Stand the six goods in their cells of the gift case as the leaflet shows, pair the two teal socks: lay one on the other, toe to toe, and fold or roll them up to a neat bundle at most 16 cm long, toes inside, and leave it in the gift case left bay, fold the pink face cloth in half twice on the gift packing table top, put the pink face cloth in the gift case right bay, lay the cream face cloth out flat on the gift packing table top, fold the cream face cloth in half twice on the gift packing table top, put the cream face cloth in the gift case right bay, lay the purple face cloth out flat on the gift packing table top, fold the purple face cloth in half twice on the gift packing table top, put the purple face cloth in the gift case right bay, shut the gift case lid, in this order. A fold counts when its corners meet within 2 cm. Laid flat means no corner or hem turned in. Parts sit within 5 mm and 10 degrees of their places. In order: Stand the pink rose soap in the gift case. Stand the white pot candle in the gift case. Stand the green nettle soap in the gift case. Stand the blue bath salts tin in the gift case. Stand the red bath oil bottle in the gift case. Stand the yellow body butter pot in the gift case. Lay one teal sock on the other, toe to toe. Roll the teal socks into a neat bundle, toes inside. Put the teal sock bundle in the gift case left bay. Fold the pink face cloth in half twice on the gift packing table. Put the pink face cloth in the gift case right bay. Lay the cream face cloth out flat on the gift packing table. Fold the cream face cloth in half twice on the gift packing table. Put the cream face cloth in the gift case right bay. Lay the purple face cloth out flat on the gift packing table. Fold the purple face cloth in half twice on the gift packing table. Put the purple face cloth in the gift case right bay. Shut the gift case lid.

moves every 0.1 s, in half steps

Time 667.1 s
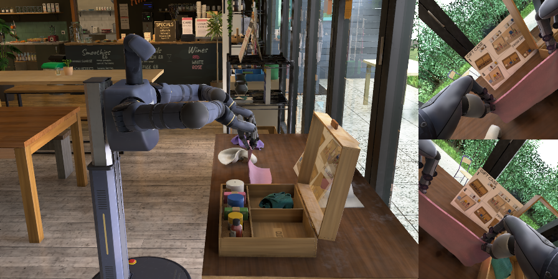C517 R540637666521598502597478508000t515537625i526550626m508551627r490543556l478542551e487581585 L541636718522598497404522515000t515463626i525452625m506447627r490457556l478459551e486604802

R465540501498500508500 L465540501500500508500
R469544501500500510500 L469542501502500511500
R473546500499500512500 L475546501504500511500
R484542501499498512500 L485542501502500511500e498508500
R494536501498498510500 L492536500500500510500
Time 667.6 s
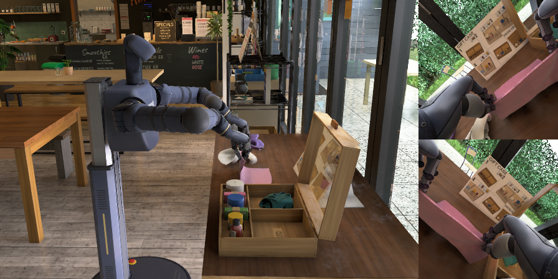C517 R532648667512599501599488508000t515537625i526550626m508551627r490543556l478542551e488586585 L534648718513599498402513515000t515463626i525452625m506447627r490457556l478459551e484608802

R498526500499500506500 L498526502501500506500
R498516500499500504500 L498516500501502504500
R500508500 L500506500
R500502500
hold
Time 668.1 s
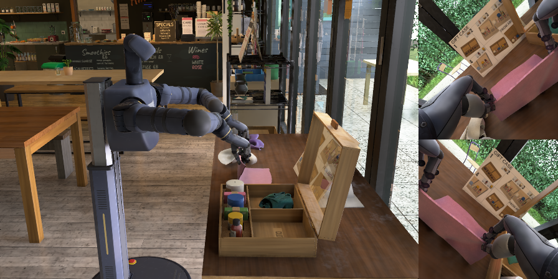C517 R531653667509600501599491509000t515537625i526550626m508551627r490543556l478542551e489588586 L533652718509600499402509516000t515463626i525452625m506447627r490457556l478459551e484609802

hold
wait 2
R504500499502502502500 L506500499500500502500
R511502498501502504500 L515502499501500504500
R519506498498500508500 L525504497502502509500
R527508498497500512500e506492510 L535506497502504511500
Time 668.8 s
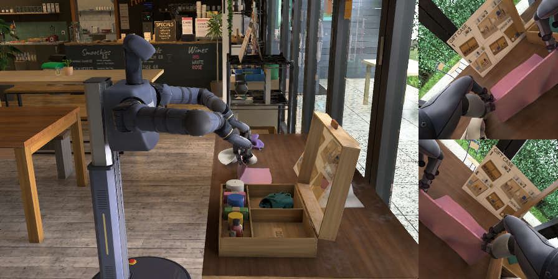C517 R533653667506600500600494508000t515537625i526550626m508551627r490543556l478542551e490588587 L536653718505600499402505517000t515463626i525452625m506447627r490457556l478459551e486609801

R533510497499502514500e508494512 L544508497501504513500
R538514496501504515500e508498512 L546512496503504515500
R538518494499504514500 L546518496503502515500
R538522494499502516500 L546522496503502515500
R538524496499502516500 L546524496503502515500
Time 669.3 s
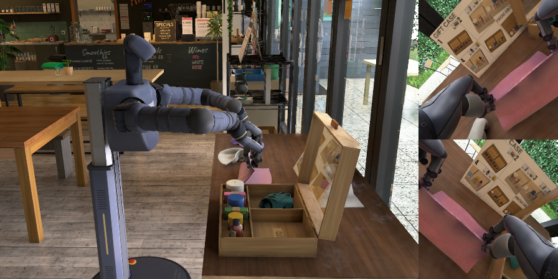C517 R542657666493600500600507506000t515537625i526549625m508551627r490543556l478542551e492588591 L547656717493600501402493519000t516463626i525452625m506447627r490457556l478459551e491608794

R538526496499504514500 L544526497503502515500
R536530495499504514500 L542530497503502513500t502474490
R534532495501504515500 L540532496503502513500
R531534497501502515500m497487493 L535536497503502513500e520504463
R529534496499502512500 L533538497503502513500e518504463
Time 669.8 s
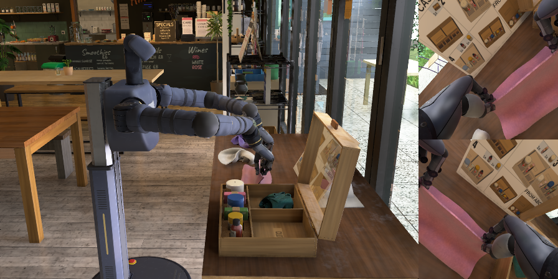C517 R552666665477597500597523502000t515537625i526549625m508551627r490543556l478542551e496593598 L558665716478597505405477521000t516463626i525452625m506447627r490457556l478459551e497610784

R528536496499502512500 L531538499502502511500
R526536495499500512500 L529540498502500511500
R521532496500500510500 L525536499502500509500
R517526498499500506500 L519530498503500507500
R511520498499500504500 L512520501503500505500
